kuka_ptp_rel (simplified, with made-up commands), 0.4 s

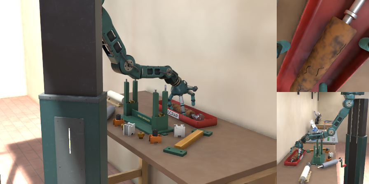R joints 41 24 59 -13 -31 -162, 482 -374 44, 16 -16 -97, -62 75 -23, 127, tips 0 -72 147, 68 39 149, -57 33 153. Torso joints 782. Base. Camera -1337 -487 574, 95 19 -24, 19 -98 1

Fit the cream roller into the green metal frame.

PTP_REL {A1 -2.36, A2 -2.51, A3 15.15, A4 0.79, A5 -13.44, A6 -1.09}
GRIP(127.4)
SET_thumb({thumb_x 0.0, thumb_y -3.4, thumb_z 3.8})
SET_index({index_x -2.3, index_y -1.7, index_z 2.7})
SET_middle({middle_x -5.2, middle_y 3.5, middle_z 0.0})
